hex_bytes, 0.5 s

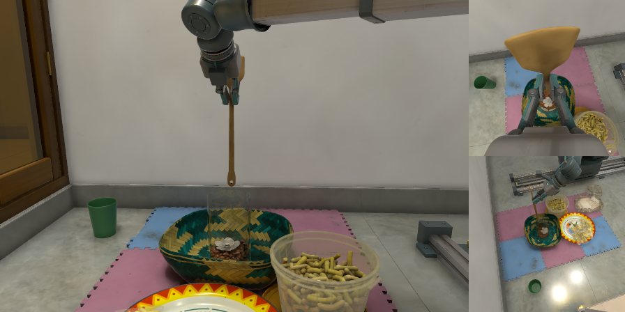R -10 51 802, 15 68 72, 98 0 -20, 10. Camera 450, 0 23 97, 100 1 0

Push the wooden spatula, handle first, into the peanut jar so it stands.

8008007FF800800800FFF
